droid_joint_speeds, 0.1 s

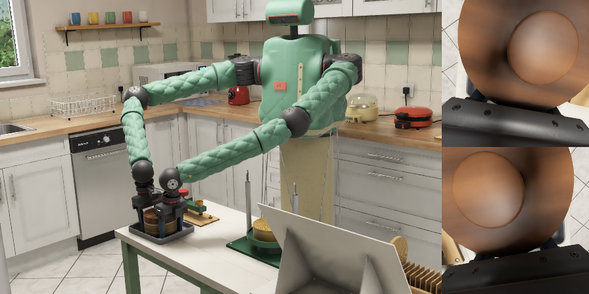R joints 79 51 -106 86 88 -58 -32, 834 -376 18, 5 12 -99, 93 -38 0, 63. L joints 76 -7 -104 47 94 -68 -58, 881 -263 18, -5 -11 -99, -93 38 1, 71. Torso joints 741. Base. Camera 2415 626 762, -89 -39 -24, -39 92 -5

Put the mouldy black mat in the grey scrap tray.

[0.00, 0.07, -0.01, 0.04, -0.06, -0.01, 0.05, 0.40, 0.00, 0.07, 0.03, 0.03, -0.01, -0.01, -0.05, 0.33, -0.001, 0.000, 0.000, 0.00]
